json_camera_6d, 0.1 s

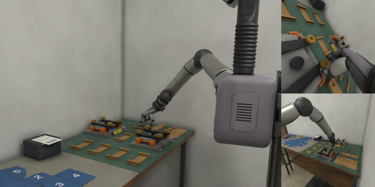R 36 184 1402, -2 99 15, -97 -6 25, 20, tips 13 22 104, 20 56 106, 4 54 104, -8 36 47. Base. Camera 1307, 2 -99 -15
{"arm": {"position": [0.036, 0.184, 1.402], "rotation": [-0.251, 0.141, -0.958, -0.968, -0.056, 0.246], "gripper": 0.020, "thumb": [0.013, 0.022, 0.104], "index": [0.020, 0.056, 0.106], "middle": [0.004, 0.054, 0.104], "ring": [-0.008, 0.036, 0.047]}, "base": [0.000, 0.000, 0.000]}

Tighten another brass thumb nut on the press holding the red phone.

{"arm": {"position": [0.036, 0.183, 1.401], "rotation": [-0.428, 0.127, -0.895, -0.904, -0.080, 0.420], "gripper": 0.005, "thumb": [0.021, 0.051, 0.092], "index": [0.017, 0.039, 0.100], "middle": [0.004, 0.043, 0.099], "ring": [-0.008, 0.035, 0.047]}, "base": [0.000, 0.000, 0.000]}
